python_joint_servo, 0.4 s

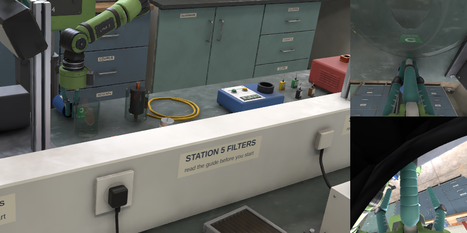R joints 133 48 -118 84 -63 98 -148, 488 -299 294, 0 0 -100, 0 -100 0, 102. L joints 92 -7 -110 72 98 -71 107, 457 -101 16, 1 0 -100, 50 -87 0, 13. Torso joints 734. Camera 1857 -744 709, -73 55 -41, 56 82 10
right.servo_j([2.318, 0.837, -2.056, 1.474, -1.107, 1.718, -2.590])
right.gripper.move(0.102)
left.servo_j([1.609, -0.120, -1.927, 1.251, 1.718, -1.239, 1.865])
left.gripper.move(0.013)
torso.move(0.734)

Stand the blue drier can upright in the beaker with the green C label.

right.servo_j([2.319, 0.838, -2.056, 1.476, -1.107, 1.718, -2.589])
left.servo_j([1.753, -0.090, -1.943, 1.491, 1.577, -1.199, 2.109])
left.gripper.move(0.000)
